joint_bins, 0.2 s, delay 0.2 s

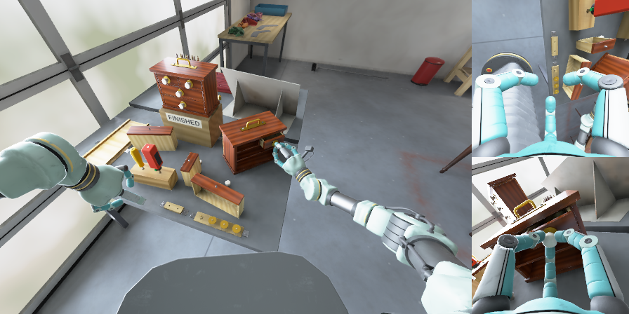R joints 38 38 -67 68 -101 -34 -36, 679 -229 940, 92 39 5, 24 -47 -85, 16, tips 0 -17 144, 14 8 144, -14 8 144. L joints 56 64 -54 137 106 -108 -77, 404 265 1050, 28 -14 -95, 96 7 28, 43, tips 0 30 133, 25 -15 132, -26 -15 133. Torso joints 475. Base. Head -4 47. Camera 105 -5 1510, 68 -5 -73, -7 -100 0

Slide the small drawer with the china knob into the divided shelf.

128 128 128 128 128 128 128 39 128 128 128 128 128 128 128 128 128 128 128 128 128 128 128 128 77 128 128 128 128 128 128 128 128 128 128 128 128 128 128 128
